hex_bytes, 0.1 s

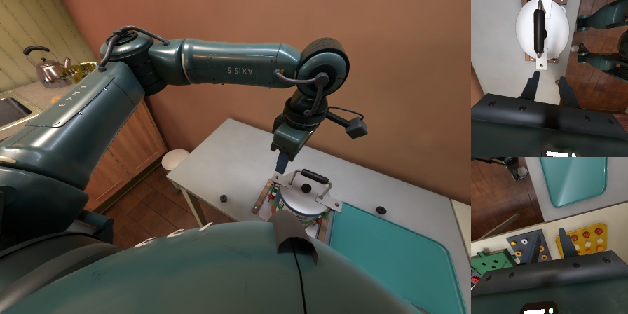R 548 325 -92, 0 100 1, 55 -1 84, 37. L 121 292 239, 1 100 1, -64 1 -77, 38. Base. Head 16 49. Camera 562, 0 75 66, 100 0 0

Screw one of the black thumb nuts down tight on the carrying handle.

800800800800800800AA374D8668C87F2803876A70800800800800800
